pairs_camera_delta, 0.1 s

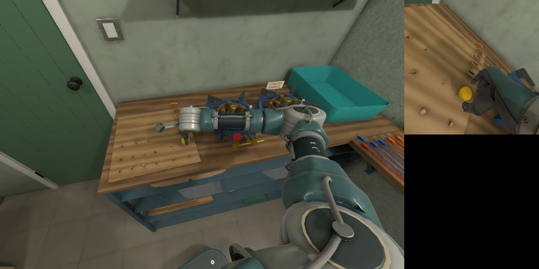R -78 12 694, 0 67 75, -26 -72 64, 34, tips 14 13 124, 15 81 125, 6 44 74, -10 40 66, -21 39 59. Base. Head -28 48. Camera 581, 0 -67 -75

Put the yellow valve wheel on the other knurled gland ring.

position x=+0 y=+2 z=+2 grip=-1 thumb thumb_x=+0 thumb_y=+3 thumb_z=+0 index index_x=+0 index_y=-2 index_z=+0 middle middle_x=+0 middle_y=+0 middle_z=+0 ring ring_x=+0 ring_y=+0 ring_z=-1 little little_x=+0 little_y=+0 little_z=+0 | base forward=+0 left=+0 turn_left=+0.0
